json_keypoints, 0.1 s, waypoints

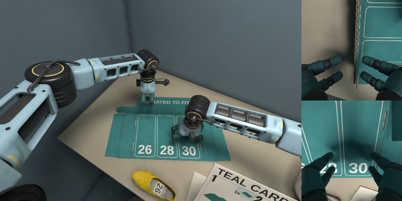R 410 -96 43, -1 0 -100, 13 -99 0, 80, tips 19 -48 131, 19 48 131, -19 48 131, -19 -48 131. L 563 90 91, 0 0 -100, -99 -12 0, 36, tips 19 26 110, 19 -26 110, -19 -26 110, -19 26 110. Base. Head 9 52. Camera 129 11 645, 60 9 -79, 15 -99 0
{"right": {"points": [410.2, -96.2, 162.8, 403.3, -46.9, 42.8, 415.9, -145.7, 42.8], "thumb": [18.6, -47.9, 131.2], "index": [18.6, 48.0, 130.9], "middle": [-18.6, 48.0, 131.1], "ring": [-18.6, -47.9, 131.0]}, "left": {"points": [562.8, 90.1, 210.7, 535.1, 86.2, 90.7, 590.3, 93.0, 90.7], "thumb": [18.6, 26.0, 110.3], "index": [18.6, -25.8, 110.0], "middle": [-18.6, -25.8, 110.0], "ring": [-18.6, 25.7, 110.1]}, "base": [0.0, 0.0, 0.000], "head": [0.152, 0.909]}

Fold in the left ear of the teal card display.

{"right": {"points": [409.8, -96.1, 145.7, 404.0, -46.9, 25.6, 415.5, -145.6, 25.7], "thumb": [18.6, -47.3, 130.7], "index": [18.6, 47.0, 131.0], "middle": [-18.6, 47.9, 131.1], "ring": [-18.6, -47.0, 131.1]}, "left": {"points": [565.9, 91.3, 231.0, 538.5, 88.2, 110.9, 594.3, 94.9, 111.1], "thumb": [18.6, 26.7, 110.4], "index": [18.6, -26.8, 110.3], "middle": [-18.6, -26.8, 110.3], "ring": [-18.6, 26.5, 110.4]}, "base": [-0.1, -0.2, -0.001]}
